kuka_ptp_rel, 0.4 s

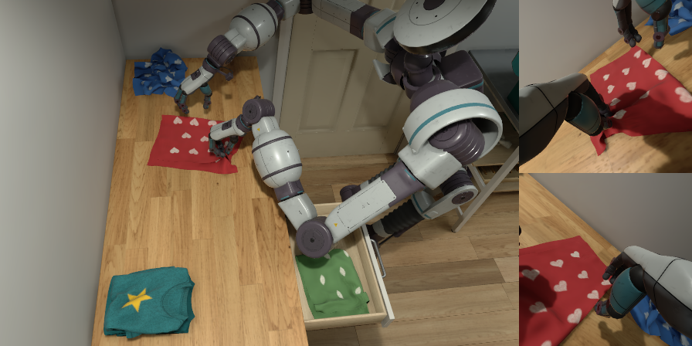R joints 104 63 -86 106 59 -53 40, 772 -304 890, 0 0 -100, 98 20 0, 56, tips 21 20 153, 30 96 154, 6 96 154. L joints 70 13 -56 110 13 -99 55, 677 -110 850, 1 0 -100, -100 8 -1, 0, tips 21 -44 153, 30 -62 155, 5 -60 153. Torso joints 424. Base. Camera 719 898 2019, -11 -60 -79, -99 11 5

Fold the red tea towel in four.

L: PTP_REL {A1 0.26, A2 1.85, A3 1.21, A4 0.92, A5 2.30, A6 1.40, A7 -2.62}
